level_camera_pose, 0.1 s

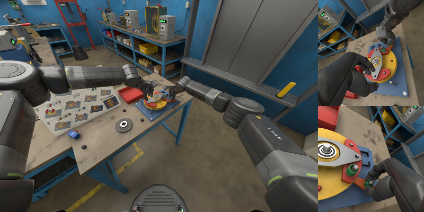R 98 527 608, -3 100 2, -19 -2 98, 12, tips 14 31 124, 23 58 125, 6 59 125, -10 43 56, -22 42 51. L -64 419 493, 1 100 1, -38 1 -92, 27, tips 15 -26 125, 24 -68 126, 6 -68 125, -10 -41 66, -22 -39 59. Base. Head 0 45. Camera 576, 0 71 70, 100 0 0
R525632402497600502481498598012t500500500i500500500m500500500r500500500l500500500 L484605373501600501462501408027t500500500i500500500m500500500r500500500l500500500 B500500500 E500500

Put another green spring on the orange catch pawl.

R524632402497600502481498598013t500499500i500501500m500501500 L484600373502600501462501408027l500500499
